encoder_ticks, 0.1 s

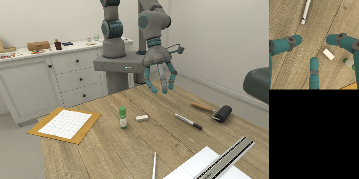R joints -48 1 25 108 -6 23 101, 456 366 134, 29 27 -92, 66 -75 -1, 58, tips 0 -39 179, 34 19 179, -34 19 179. Camera 1063 375 449, -86 -19 -47, -21 98 -2
1502,2056,2330,3279,1983,2312,3200,58,0,-39,179,34,19,179,-34,19,179

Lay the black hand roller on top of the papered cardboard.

1459,2107,2316,3218,2026,2346,3151,58,0,-39,179,33,20,179,-33,19,179
